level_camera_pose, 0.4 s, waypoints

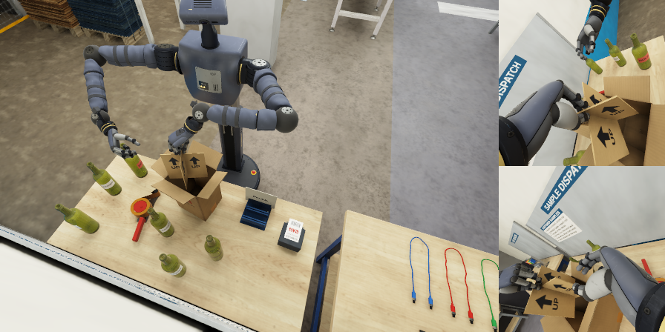R -488 825 631, 96 22 -15, -18 16 -97, 26, tips 15 26 124, 23 67 125, 6 67 125, -10 40 66, -22 39 60. L -282 816 608, -5 99 -15, 96 9 28, 0, tips 16 -37 124, 25 -48 125, 7 -52 124, -10 -43 56, -22 -42 51. Base. Camera 1320, 1 84 55, 100 -1 0
R378706408596522485482516403026t500500500i500500500m500500500r500500500l500500500 L429704402495599485596509528000t500500500i500500500m500500500r500500500l500500500 B500500500

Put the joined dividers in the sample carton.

R378706408596522485482516403025l501500500 L429702402493597477594514530000t505476490i494512494m499509495r501501501l501501501 B500500501
